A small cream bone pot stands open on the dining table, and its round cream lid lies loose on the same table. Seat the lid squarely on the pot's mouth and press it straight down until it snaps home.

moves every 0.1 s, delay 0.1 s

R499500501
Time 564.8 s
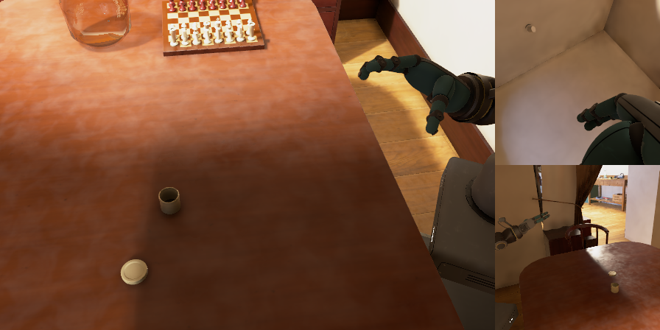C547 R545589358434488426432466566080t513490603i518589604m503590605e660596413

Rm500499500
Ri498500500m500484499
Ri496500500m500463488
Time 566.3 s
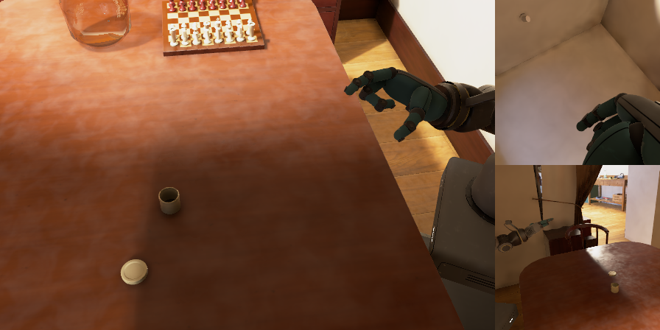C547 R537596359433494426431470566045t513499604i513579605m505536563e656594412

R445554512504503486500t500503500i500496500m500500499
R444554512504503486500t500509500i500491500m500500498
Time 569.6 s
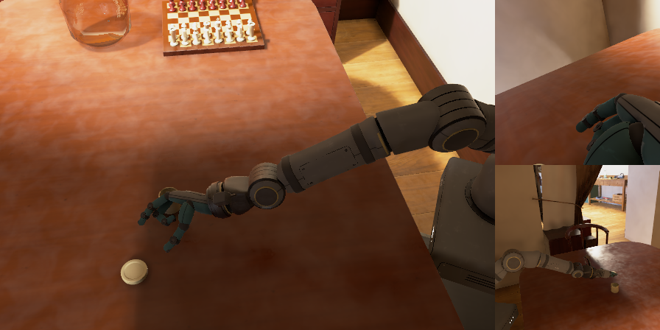C547 R460676370437548439430500572043t513502604i513577605m505536562e580625390

R481516475t500503500i500497500m500501500
R478520471t499500500i500501500m500500501
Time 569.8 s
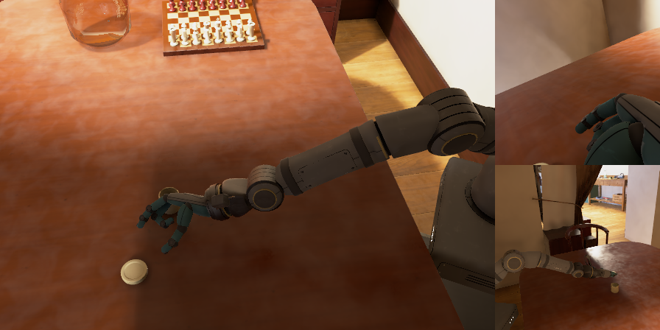C547 R458677369437548439430501572038t513504605i513574605m505536562e579627389

R480521471t500497500m500500501
R485520475
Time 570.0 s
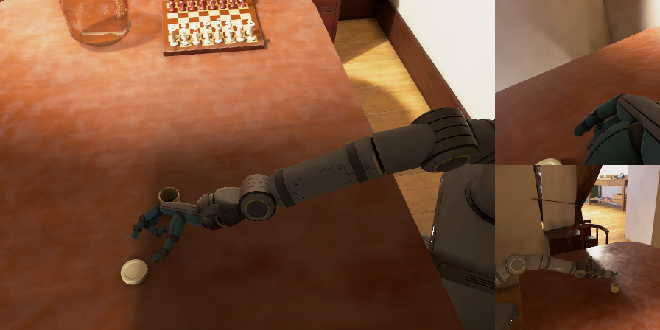C547 R455680365437548439431501572035t513506605i513572605m505537562e577634384

R492516481
R497513488
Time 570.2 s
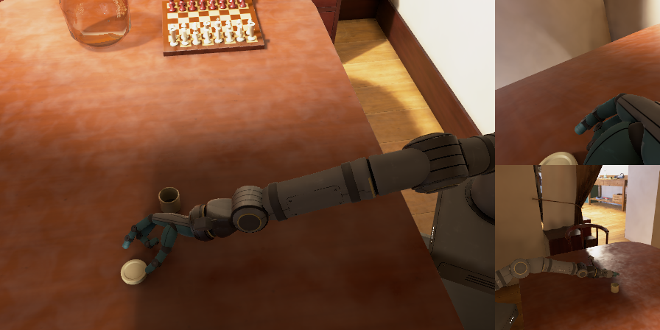C547 R452683361437548439431501572038t513504605i513574605m505537563e576643381

R499508494
hold
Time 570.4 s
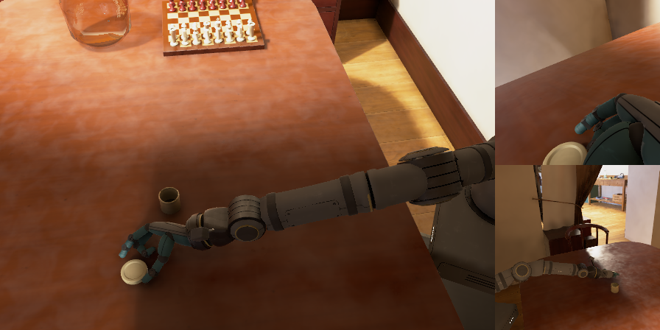C547 R451685359437548439430500572039t513504605i513574605m505537563e576648380

hold
hold
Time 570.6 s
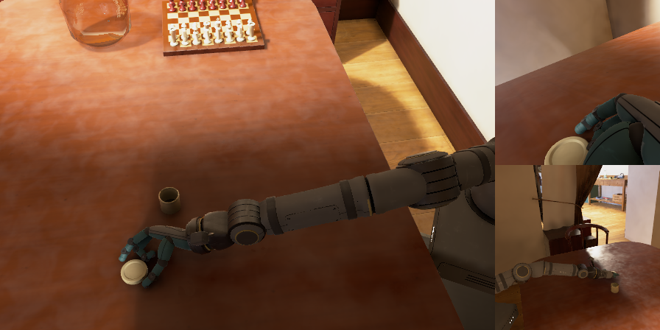C547 R451686358437548439430500572039t513504605i513574605m505537563e576650379

Rt500499500i500499500
Rt500504500i500494500m500500499
Rt500508500i501490500m500500497
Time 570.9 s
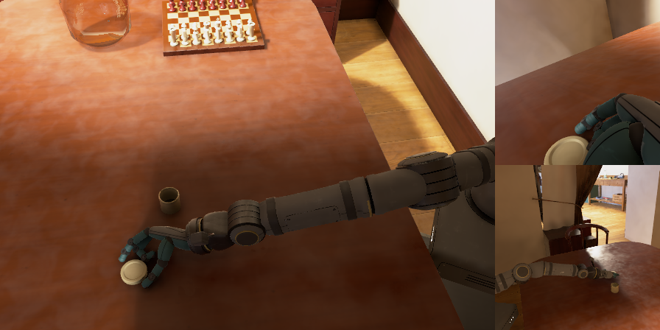C547 R451687358437548439430500572039t513504605i513574605m505537563e575650379

Ri500492500
R500499501t500507500i500494500m500500497
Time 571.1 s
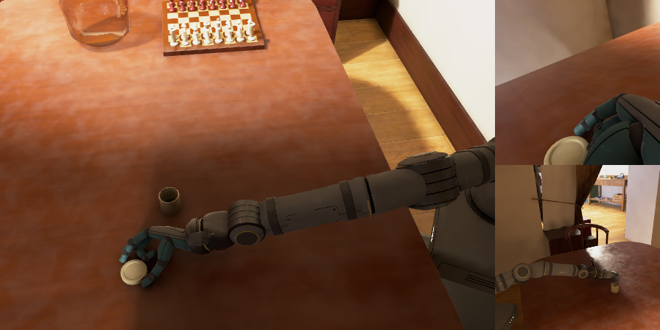C547 R451687358437548439430500572034t513506605i513570605m505537562e575650379

Rt500503500i500497500m500500497
hold
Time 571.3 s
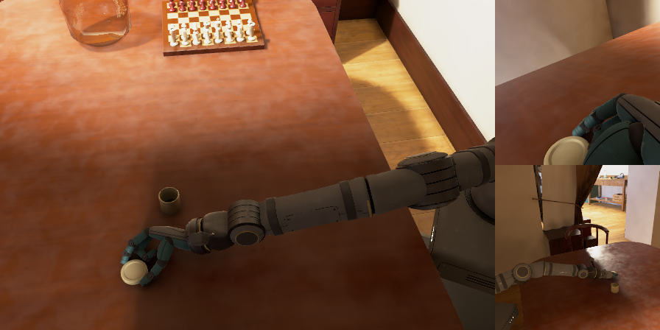C547 R451687358437548439430500572030t513509605i513567605m505537560e575650379

Rt499503500m500500497
Rt499504499i500496499m500500499
hold
R501497502
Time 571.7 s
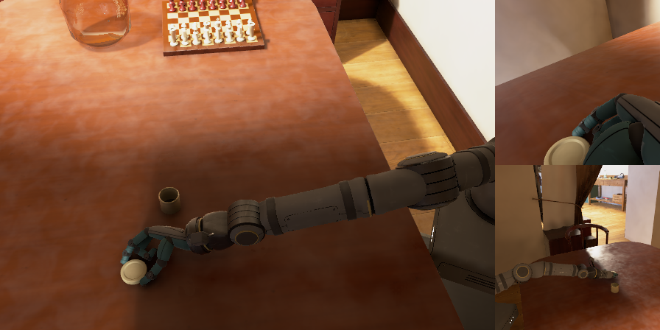C547 R451686358437548439430500572030t513509605i513567605m505537557e575650380

R502491507
R504482514
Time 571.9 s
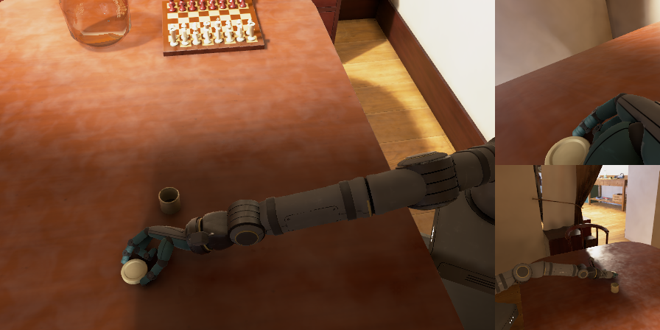C547 R451686358437548439430500572030t513509604i513567605m505537557e575650380

R508475528
R512471539
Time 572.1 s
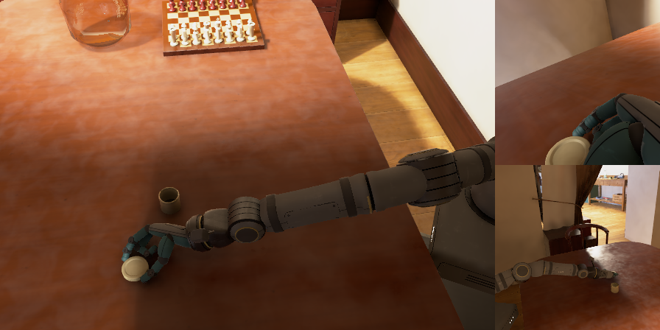C547 R451685360437548439430500572030t513509604i513567605m505537557e576647380

R516471550
R520473556
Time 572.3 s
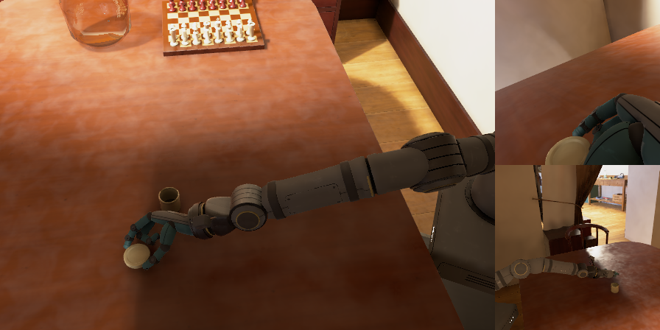C547 R452681365437548439431500572030t512509604i513567605m505537557e576639383

R522478561
R523482563
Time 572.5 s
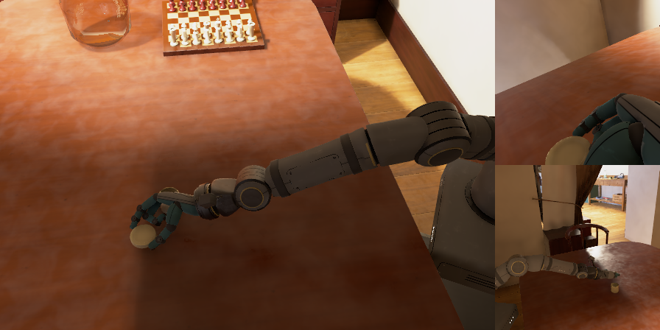C547 R455677374437548440431501573030t512509604i513567605m505537557e577630392

R522488563t501504500i500497500
R521492562
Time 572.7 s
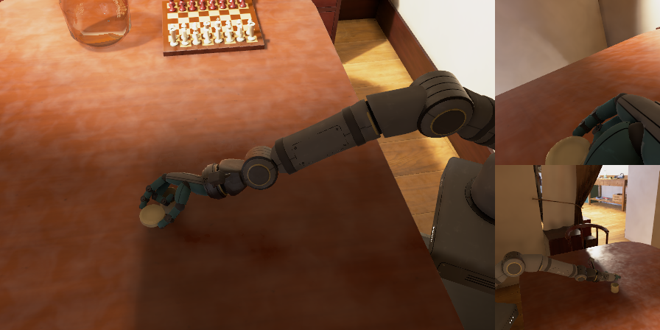C547 R458675383437548439431500572030t512509604i513567605m505537557e578624402

R519496557
R517500551
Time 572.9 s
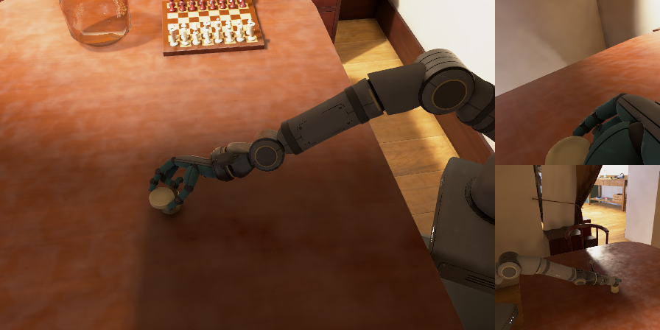C547 R461674392437548439431500572030t513509604i513567605m505537557e581620411

R513502541
R510503532
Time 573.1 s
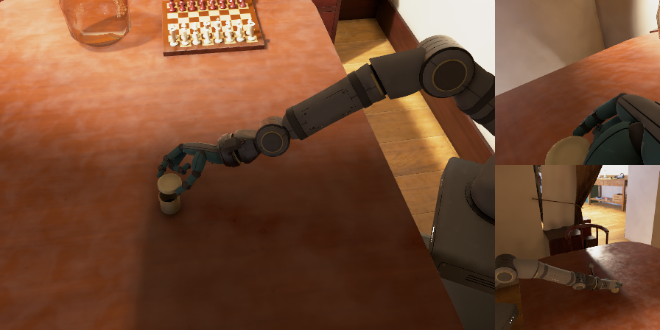C547 R464673400437548439430500572030t513510604i513567605m505537557e583619419

R506502521
hold
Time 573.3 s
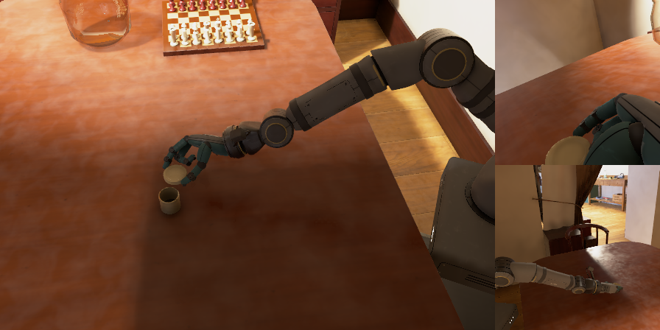C547 R466674405437548439430500572030t513510604i513567605m505537557e584619424

hold
R501500502
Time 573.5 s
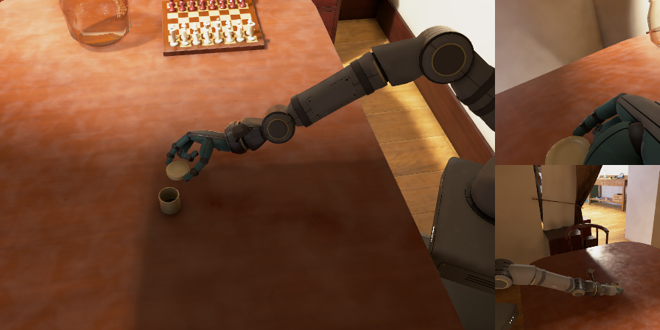C547 R466674408437548439430500572030t513510604i513567605m505537557e585619426

hold
hold
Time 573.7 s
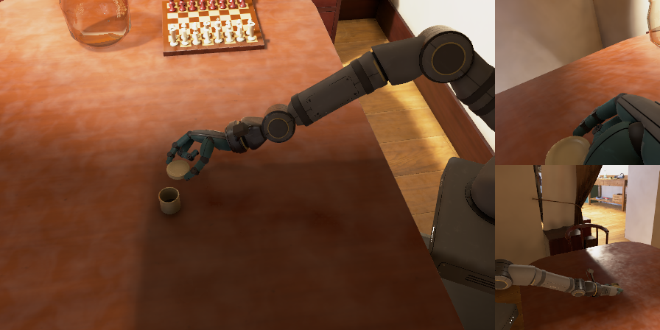C547 R467674408437548439430500572030t513510604i513567605m505537557e585619427

R497499490
R495499479
R492499469
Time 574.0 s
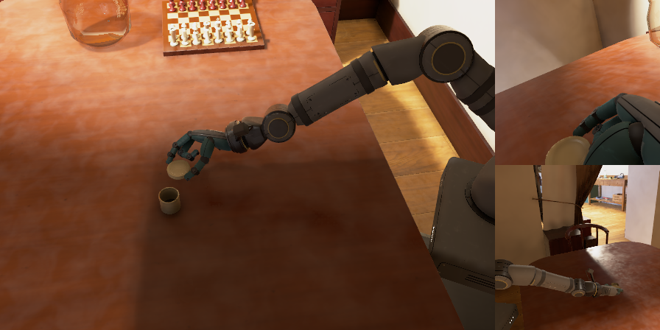C547 R467674408437548439430500572030t513510604i513567605m505537557e585619427

R491500466
R492502470
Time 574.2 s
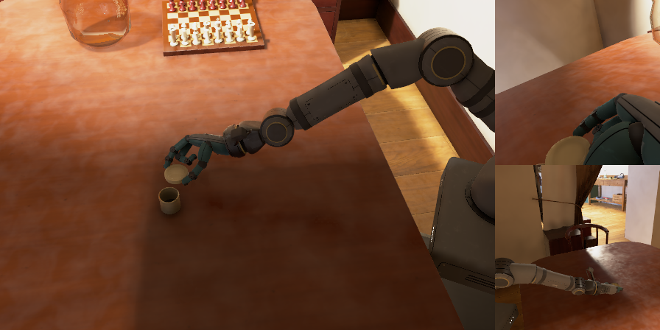C547 R465674404437548439430500572030t513510604i513567605m505537557e584619423

R494504477
R497506486
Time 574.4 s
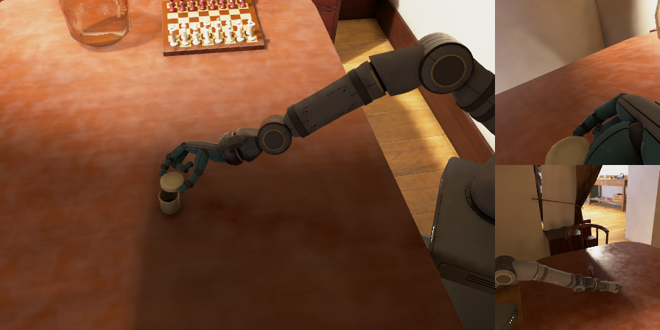C547 R464674399437548439430500572030t513510604i513567605m505537557e582620419

R498506493
R499506497
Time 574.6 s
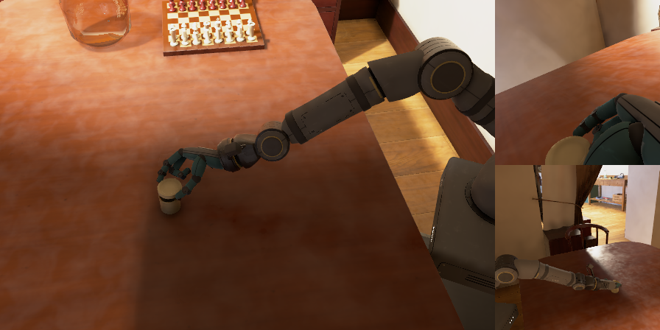C547 R463675396437548439430500572030t513510604i513567605m505537557e581620416

R500505499
R500505500
